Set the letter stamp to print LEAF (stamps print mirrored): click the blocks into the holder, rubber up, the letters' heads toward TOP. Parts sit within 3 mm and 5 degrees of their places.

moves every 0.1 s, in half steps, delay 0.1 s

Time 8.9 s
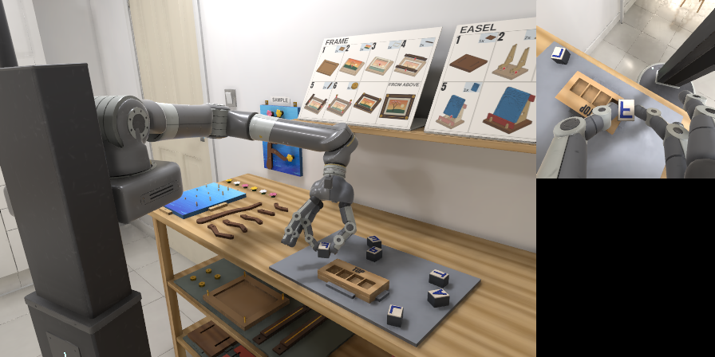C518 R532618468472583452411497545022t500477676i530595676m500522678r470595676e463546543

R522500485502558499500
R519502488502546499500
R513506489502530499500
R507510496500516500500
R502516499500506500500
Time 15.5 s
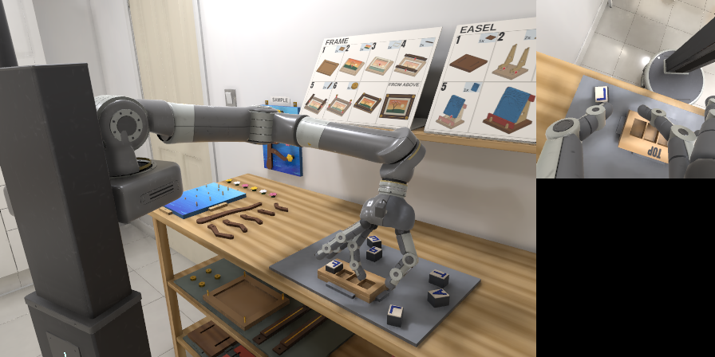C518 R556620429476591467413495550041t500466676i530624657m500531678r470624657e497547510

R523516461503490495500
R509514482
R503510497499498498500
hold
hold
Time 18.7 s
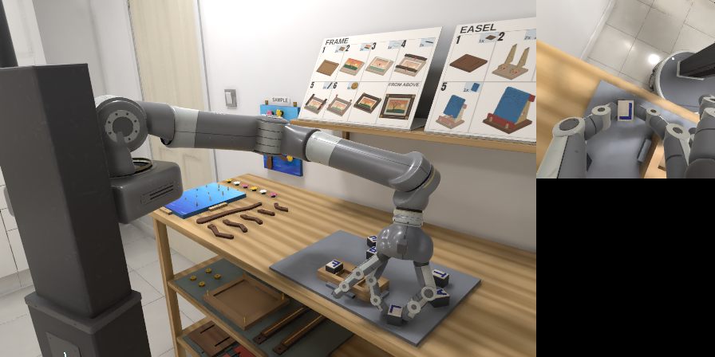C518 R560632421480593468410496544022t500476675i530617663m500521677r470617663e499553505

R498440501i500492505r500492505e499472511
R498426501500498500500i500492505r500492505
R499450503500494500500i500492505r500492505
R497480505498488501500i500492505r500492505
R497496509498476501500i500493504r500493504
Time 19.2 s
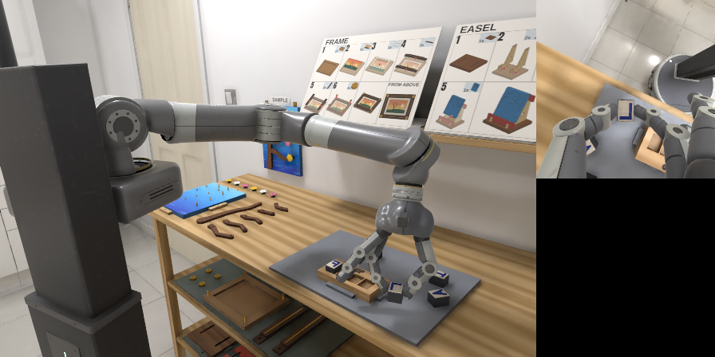C518 R560618421481593468409496542022t500476675i530605671m500522677r470605671e499545508

R496498514500464500500
R491500518500452500500
R490500520500444500500
R488500523498436501500e462484552
R488500523498432501500e459482550
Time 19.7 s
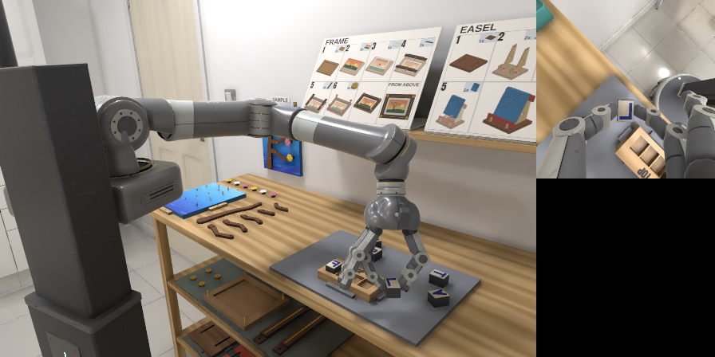C518 R559617425495593463400496504022t500476675i530598675m500522677r470598675e492542519

R486500521500430500500e465468542
R488500521500430500500e473460536
R490498520498434501500e479458526
R490498522498436501500e484454516
R490500520500436500500e499428496
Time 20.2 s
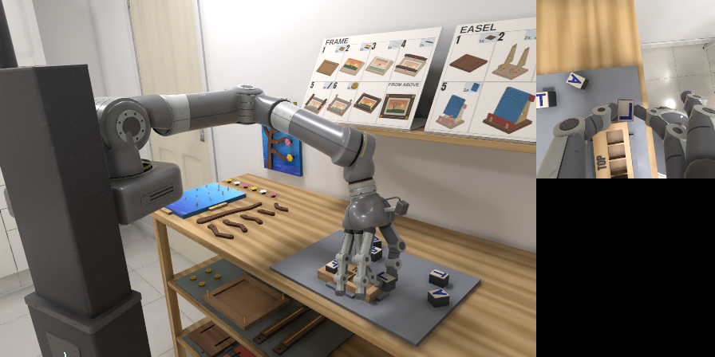C518 R556617431519592467419496442022t500476675i530598675m500522677r470598675e483533529

R491502518501438502500e505420488
R491500518501440502500e507436483
R491498518500438500500e510456480
R493498517500438500500e514466477
R493500517500438500500e518470471
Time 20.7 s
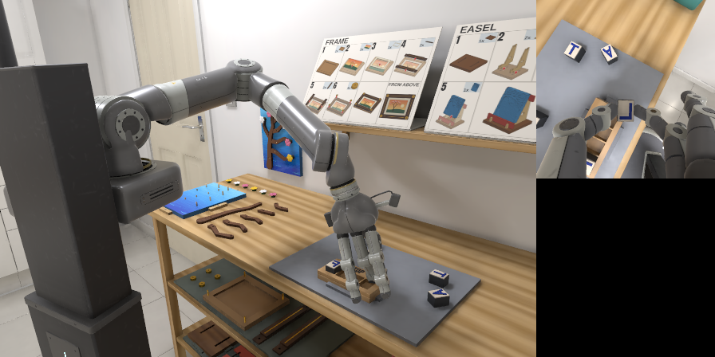C518 R554617437534593483467496406022t500476675i530598675m500522677r470598675e483516527

R493500517501436502500e524470463
R493500517501432502500e527468458
R495500516500432500500
R495500516500436500500
R497498516501444502500
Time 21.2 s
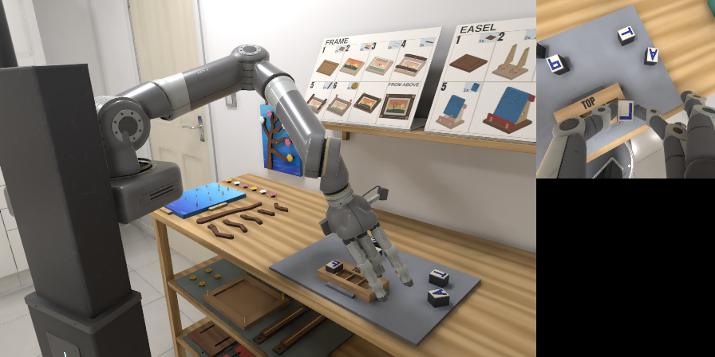C518 R552617443537593508534495406022t500476675i530598675m500522677r470598675e491506515

R496498514501454502500
R497500509501466502500
R498502507502478499500
R499506503500488500500
R500512500501494502500
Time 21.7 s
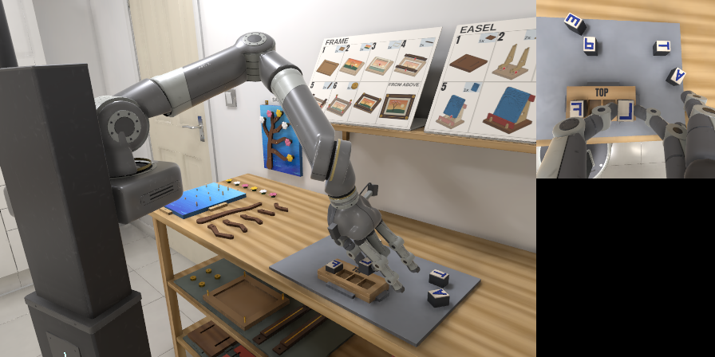C518 R551617446532593520563495423022t500476675i530598675m500522677r470598675e494502508

R500516500
R500514500
R498508501
hold
R500500500
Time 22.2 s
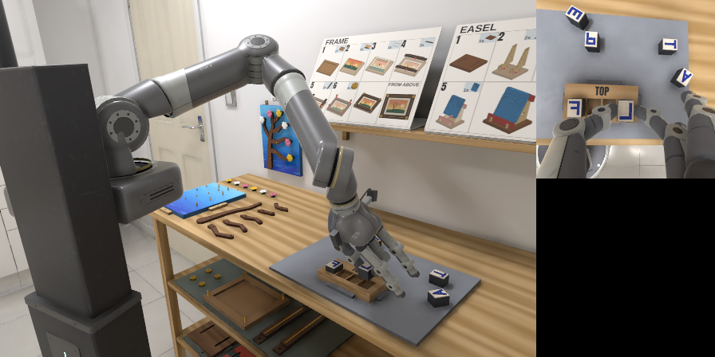C518 R551621446530593521565496425022t500476675i530598675m500522677r470598675e495504507

hold
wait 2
R498502501
R497508499e503512503
R499514498
R500516500
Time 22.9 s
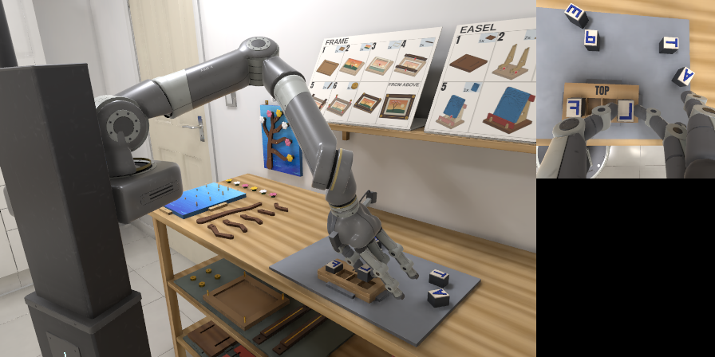C518 R551623446530593521565496424022t500476675i530598675m500522677r470598675e496506507

R500516500
R500514500499500498500
R498512501
R497510499
R499506498
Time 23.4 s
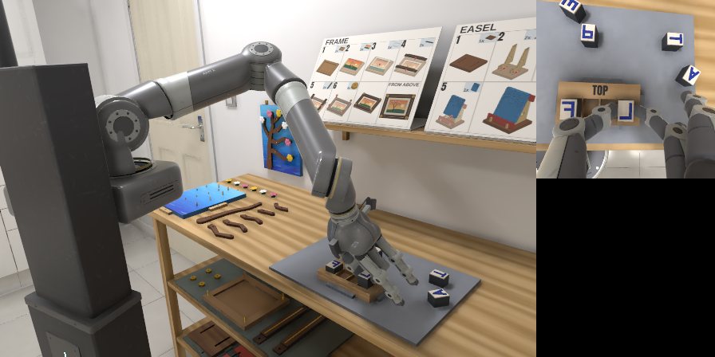C518 R551626446531593521565495425022t500476675i530598675m500522677r470598675e496508507

R500504500
hold
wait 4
R500500500t500507497i500499500m500488496
R500502500t500501500i500499500m500499500
Rt500498500i500501500m500501500
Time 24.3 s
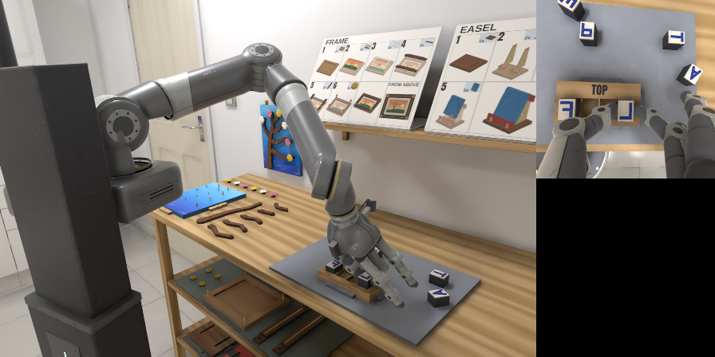C518 R551627446531593521565495425024t500476675i530597675m500522678r470598675e497509507

R500498500t500497500i500501500m500502500
R500488500t500496500m500503500
R500480500t500494500i500507496m500506500r500507496
R501474497i500514491m500506500r500515491
R505472494t500496500i500515490r500520487
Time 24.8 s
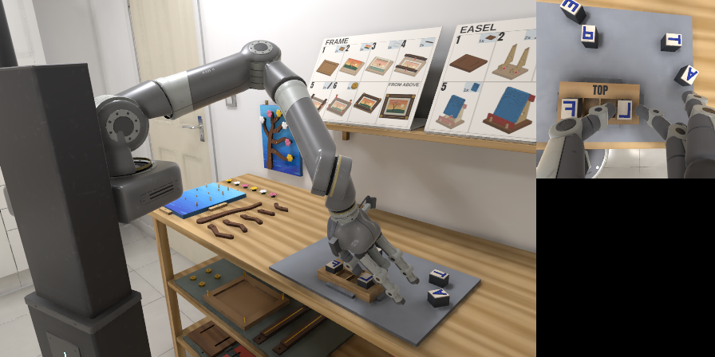C518 R551624446531593521565495424034t500470676i530602673m500527678r470602673e496507507

R512478484i500515489r500515489
R519488475i500513490r500511491
R522498470r500507494
R519506473i500506495r500505496
R512512484
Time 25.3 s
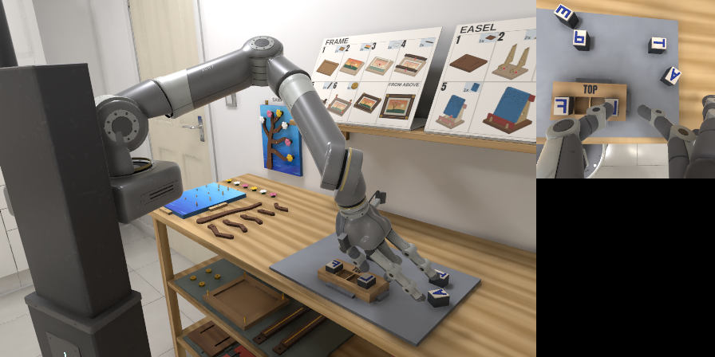C518 R555620440531593521565495425040t500468676i530622659m500530678r470623659e498505503

R505518494r500501499e508522498
R500522500
R500526500
R500532500
R500534500t500498502
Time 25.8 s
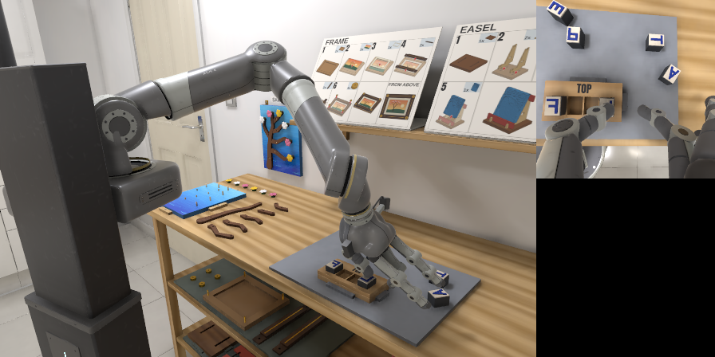C518 R556623439531592523565497424038t500469674i530624657m500530678r470624657e500508500

R500534500t500497502
Rt500497503
hold
R500532500493498498500t500496504
hold
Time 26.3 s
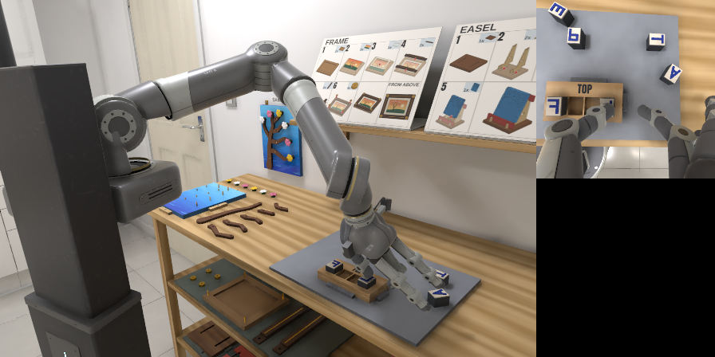C518 R556623439530592524565499424038t500469674i530624657m500530678r470624657e501508499

Rt500495504
Rt500490504m500505500
R500524500t500489504
R499514503t500488503
R499496503t500488503
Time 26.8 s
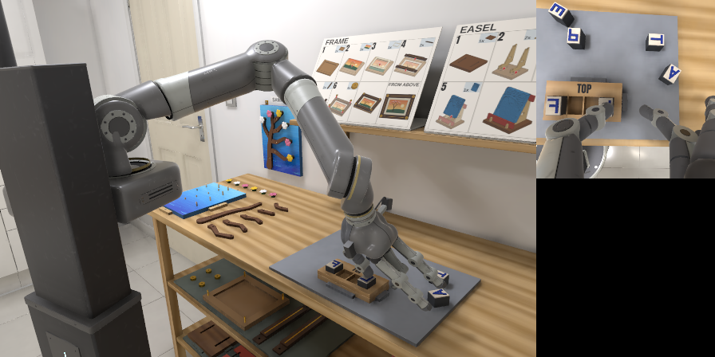C518 R557623438529592524565499424045t500466676i530624657m500534678r470624657e501508498

R503478503494494495500
R518476498496480495500t500493501
R537488491501466496500t500503498
R556498485505452496500t500506498e533512425
R568500483507440496500
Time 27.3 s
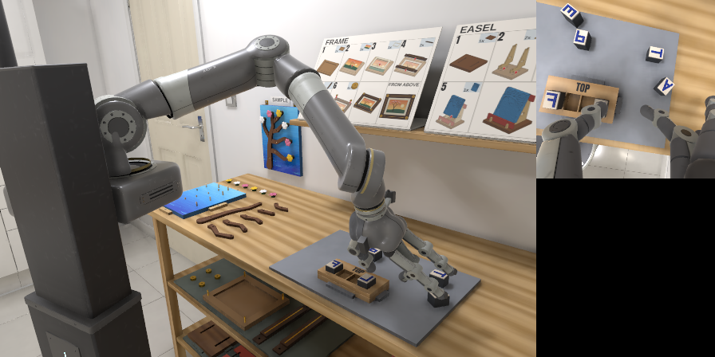C518 R562619437527592529579496439054t500458678i530624657m500535678r470624657e502505494

R569500485507440496500t500503499
R564500484508444498500
R557502486506450498500
R551502488506456498500
R546504492506460498500
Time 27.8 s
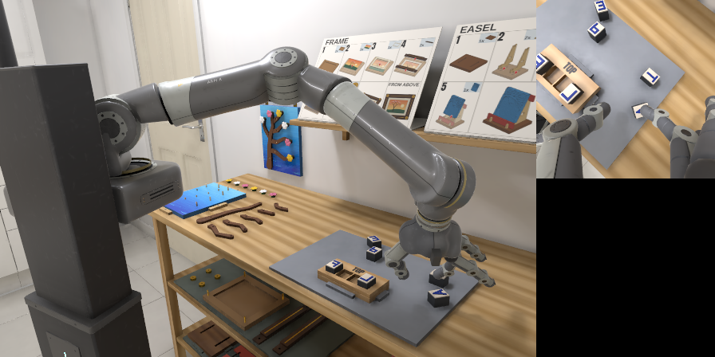C518 R579619434508589545599497489050t500462676i530624657m500535678r470624657e511513468

R541508491506466498500
R536516493503470497500
R524518497503480497500
R511512501502492499500
R503504501
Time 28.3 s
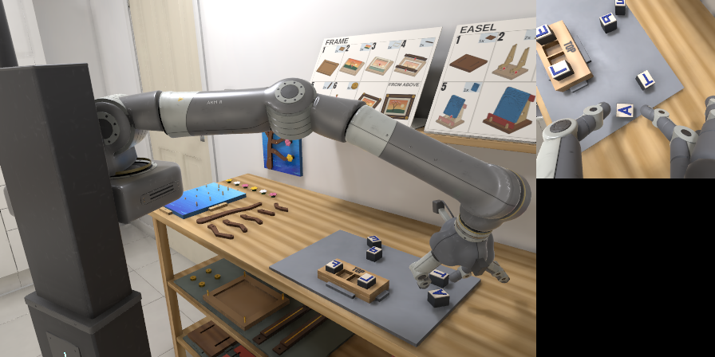C518 R588623432495587548599497516050t500462676i530624657m500535678r470624657e512529448

hold
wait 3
R500500500
hold
hold
R500514500499500498500
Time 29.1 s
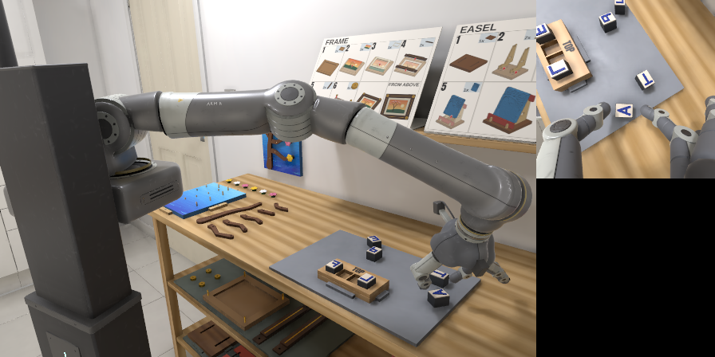C518 R588623432495587548599497516050t500462676i530624657m500535678r470624657e512530448

R499526498
R499528498
R499526496500502500500
R499520498e498516501
R501516502e500516500
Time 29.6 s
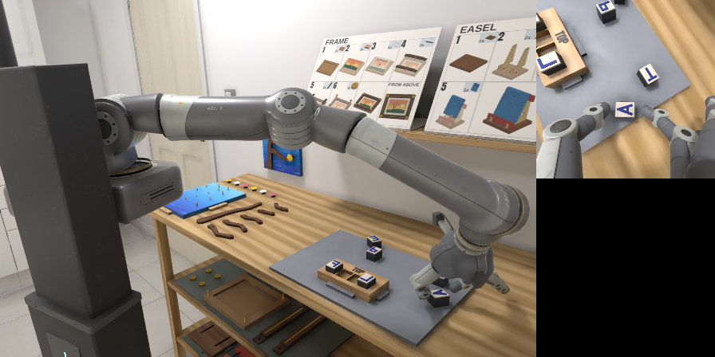C518 R588630431496588548599496515050t500462676i530624657m500535678r470624657e512535446

R501514502e498510501
R500508500e500508500
hold
hold
hold
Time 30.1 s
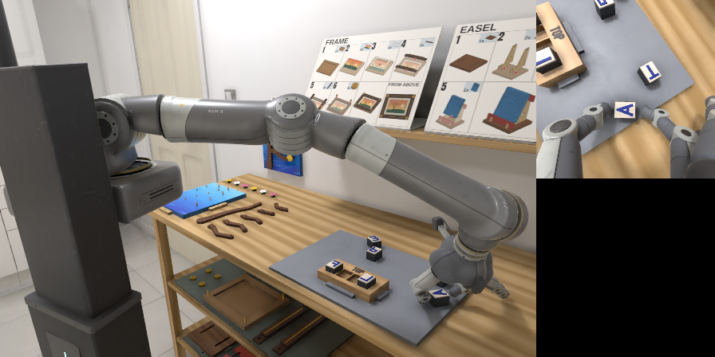C518 R588632432496588548599496515050t500462676i530624657m500535678r470624657e512536446

Rt500505500m500496500
R500500500t500506500m500495500
Rm500495500
Rt500506500m500495500
Rt500506500m500495500
Rt500506500m500495500
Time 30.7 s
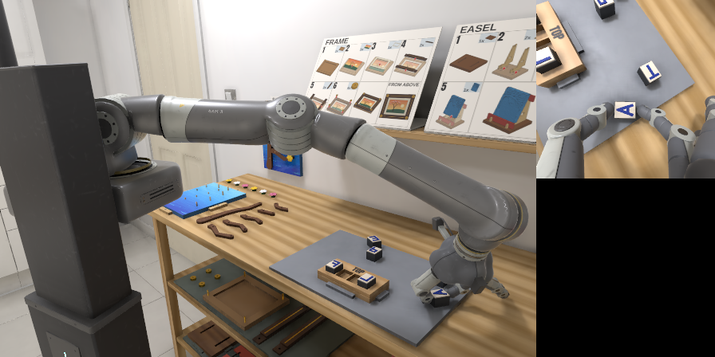C518 R588632432496588548599496515037t500469676i530624657m500529678r470624657e512537446

Rt500502500m500499500
Rt500505498i500498502m500491497r500498502
Rt500511496i500494505m500483494r500493506
Rt500516494i500493506m500476491r500493506
R500496500i500492506r500492506
R500482500i500492506r500492506
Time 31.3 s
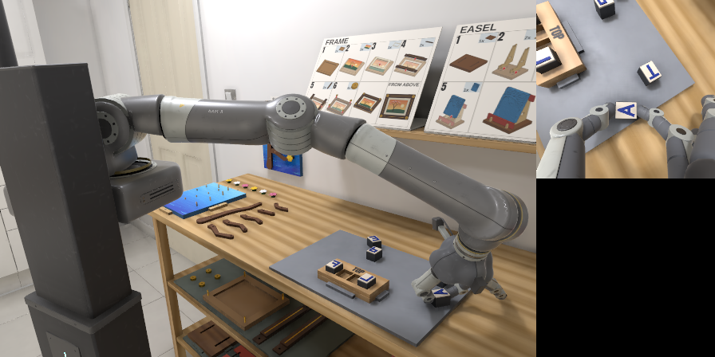C518 R588632432496588548599496515031t500473676i530620661m500526677r470619662e512537446

R498464501i500492506r500492506
R498440501i500492505r500492505
R498428501500502500500i500492505r500492505
R494448502500508500500i500492505r500492505
R487480506500516500500i500492505r500492505
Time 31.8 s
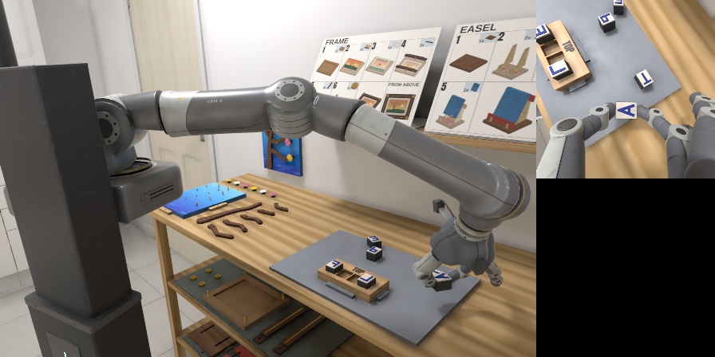C518 R588620432497588548599496514030t500473675i530607670m500526677r470607670e512527449

R478496511500528500500i500492504r500493504
R471498515500538500500e498456566
R466500517501546502500i500496502e490458576
R462500518501554502500i500497501r500498500e485454580
R457500522500560500500e480456590
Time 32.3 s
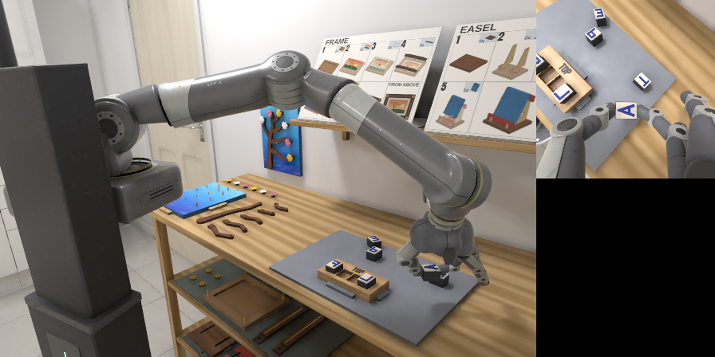C518 R581618435514587547598496478030t500473675i530597675m500526677r470598675e510511470

R451500526500564500500i500498501r500498501e474464598
R450500528499566503500
R450502528499568503500
R450502528500570500500
R450500528500572500500
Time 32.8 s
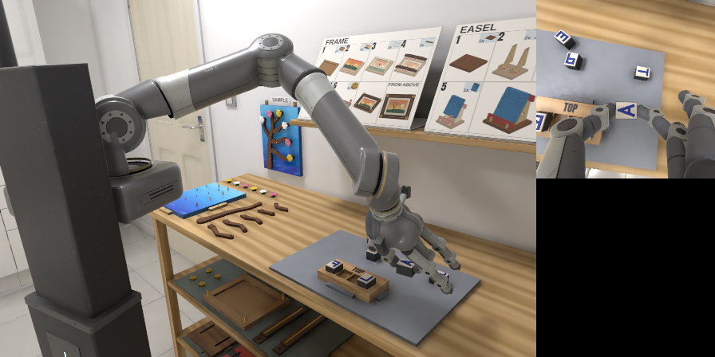C518 R569618442539587529565496424030t500473675i530595676m500526677r470596676e500503498

R451500530500572500500e435504615
R451502530500570500500e428510613
R453502531500568500500
R459500530498566501500
R462502527498562501500e427486563
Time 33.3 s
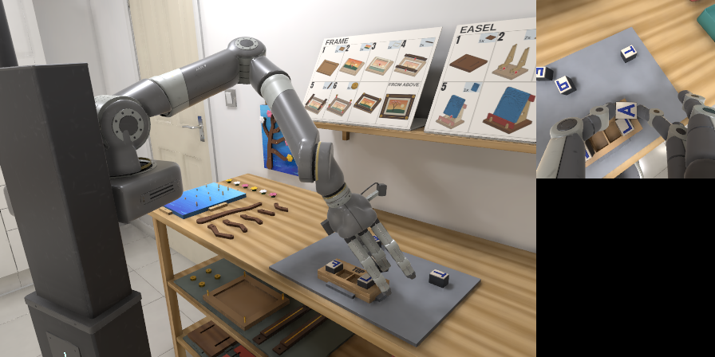C518 R555617449549587498502496400030t500473675i530595676m500526677r470596676e480504526

R466502525500556500500e442470537
R470502524501552502500
R475502520501544502500
R481502519498536501500
R483502514499532503500
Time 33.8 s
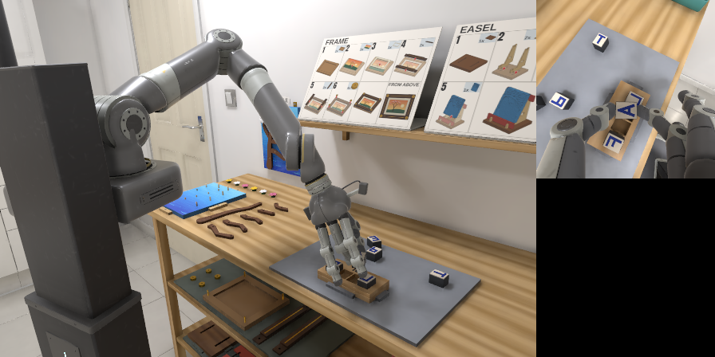C518 R547618454543587476456497410030t500473675i530595676m500526677r470596676e469496532

R483500514501530502500
R485500513500528500500e491476492
R487500512500526500500e479512521
R487502512500524500500e468546546
R488502508500522500500e473546540
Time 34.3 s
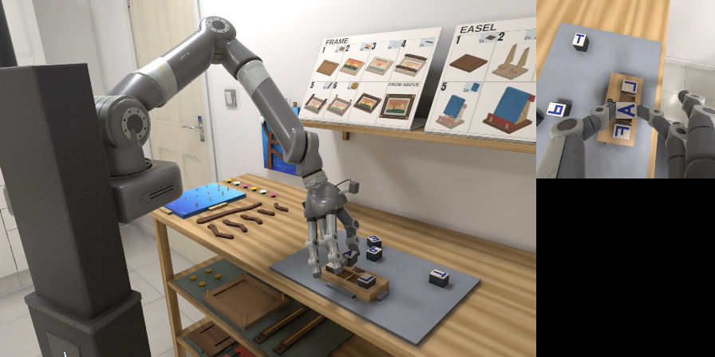C518 R542618458534587465433496426030t500473675i530595676m500526677r470596676e465491532

R491504505500516500500e486526521
R496510501500508500500
R498518501
R498516501
R500508500
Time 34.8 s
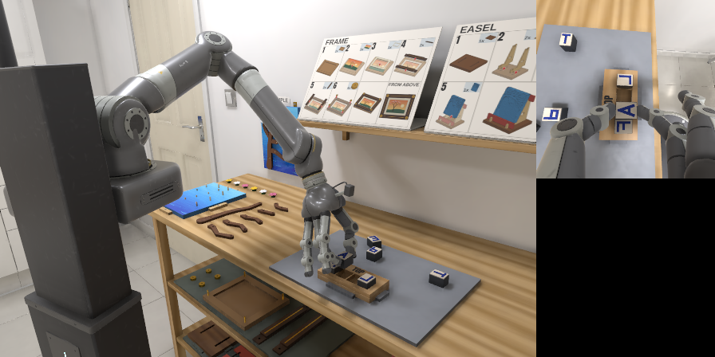C518 R540621459529587461425496434030t500473675i530595676m500526677r470596676e462499538

R500504500
hold
hold
R500498500500502500500
hold
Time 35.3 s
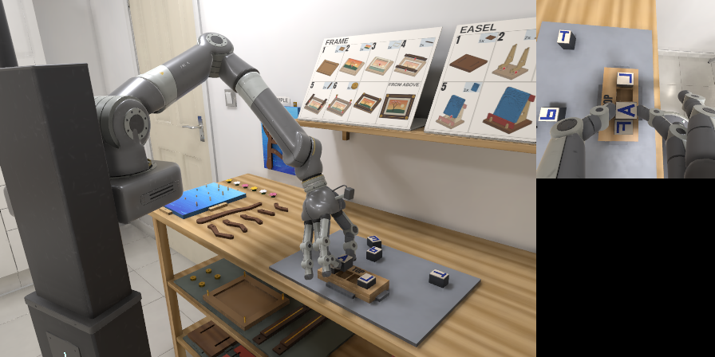C518 R540621459530587461425496434030t500473675i530595676m500526677r470596676e462499538

hold
hold
R500504500
R503508501500502500500
R503512501
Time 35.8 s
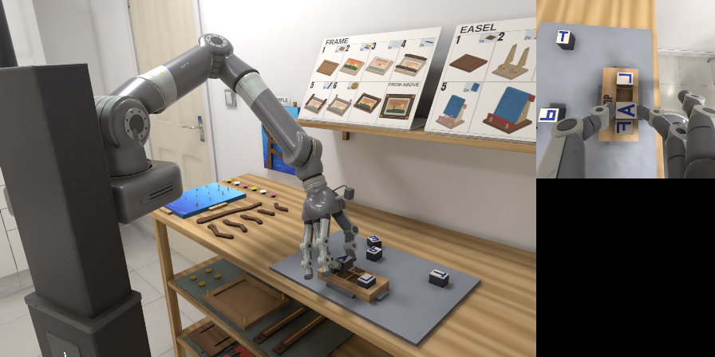C518 R540622459529587461424496436030t500473675i530595676m500526677r470596676e462500538

R501516502
R500516500
R500512500
R500510500
R500510500
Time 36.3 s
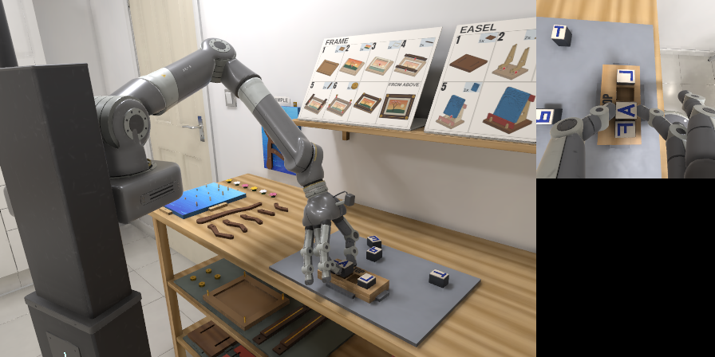C518 R540626459529587460424496436030t500473675i530595676m500526677r470596676e464503538

R500508500
R500504500
hold
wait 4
R500502500t500507498m500488497
Rt500501500m500499500
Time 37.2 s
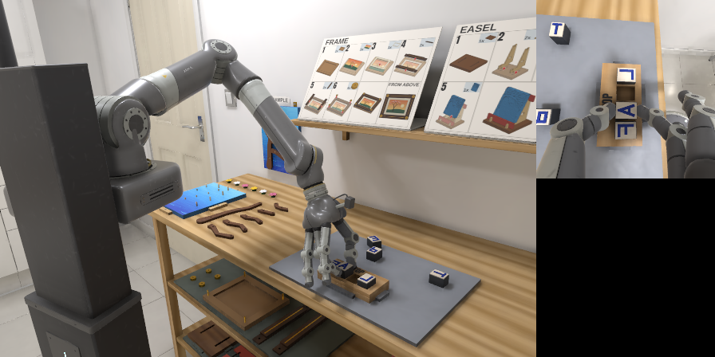C518 R540627459529587461424496436030t500473675i530595676m500527677r470596676e464503538

Rt500498500m500501500
R500500500t500497500m500502500
R500492500t500495500m500503499
R499482498t500492500i500509496m500506499r500508496
R497474497t500493500i500517491m500505500r500517490
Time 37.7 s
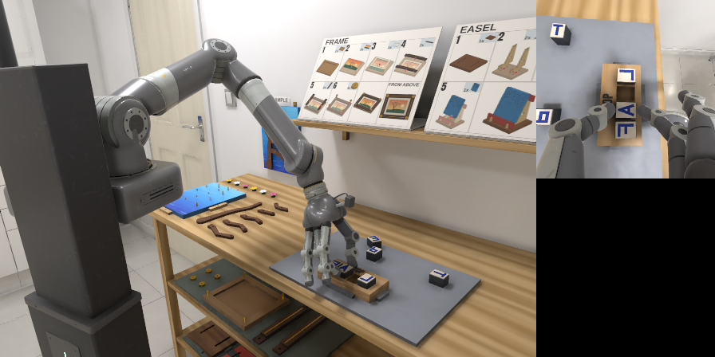C518 R540626459529587461424496436038t500469675i530595676m500530678r470596676e464503538

R492472494i500519489r500517490
R481478487i500515490r500516489
R470488478i500512491r500513490
R469498476i500510492r500510492
R470506478i500507494
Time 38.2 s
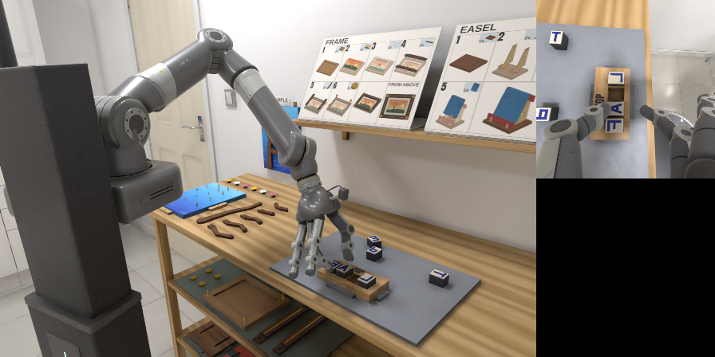C518 R535621456529587461424496436048t500464676i530619662m500535678r470620661e462496536

R481514485r500503497
R492518494
R497522499i500502498
R497528499t500499501i500503497
R497532499
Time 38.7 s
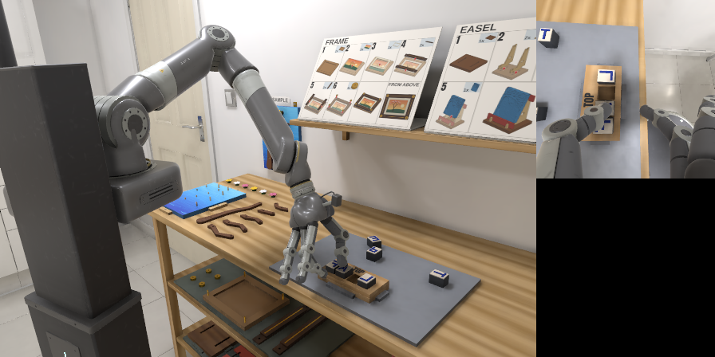C518 R532623453530587461423498436047t500465675i530622659m500535678r470624657e464495534

R497534499499500504500
R497534499
R495534497t500495503
Rt500494504
Rt500493504
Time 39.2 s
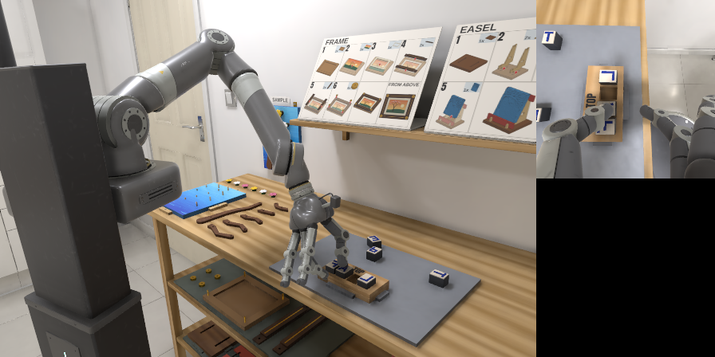C518 R533624454533587462423501436044t500467674i530622659m500535678r470624657e464497536

R494532495t500492504
R494524495t500491504
R495512497t500490504
R497494499
R503478503496496508500t500491503
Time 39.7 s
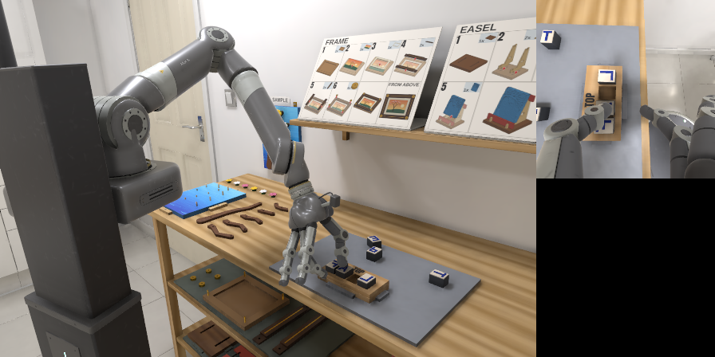C518 R532623453531587462423500436048t500464676i530622659m500535678r470624657e464495535

R516478518497486505500t500497500e496468487
R528488537499474504500t500503498
R548498560502460506500t500505498
R565500580504448505500
R572498589504442505500
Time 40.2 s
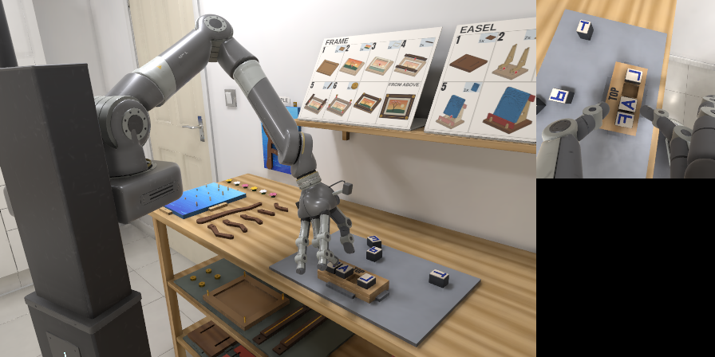C518 R541619464536589470442496419050t500461677i530622659m500535678r470624657e464488531

R572498591504440505500
R575500592502440508500
R577500591502442508500
R574502588502444506500
R567506582502446506500
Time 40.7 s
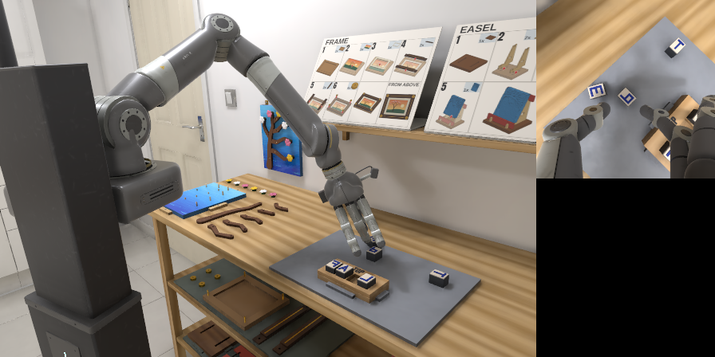C518 R561619490540592494495495400049t500462676i530622659m500535678r470624657e468488528

R551510562503460503500
R531516539503476501500
R514514517
R504508505502496499500
R500504500
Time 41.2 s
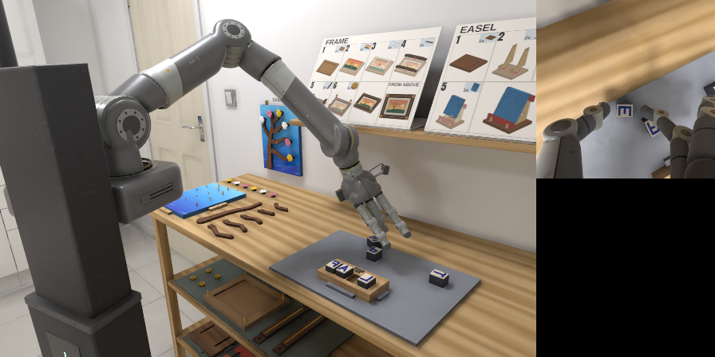C518 R571623503537593504522496403049t500462676i530622659m500535678r470624657e476492524

hold
hold
hold
hold
R500514500498502501500
R500526500
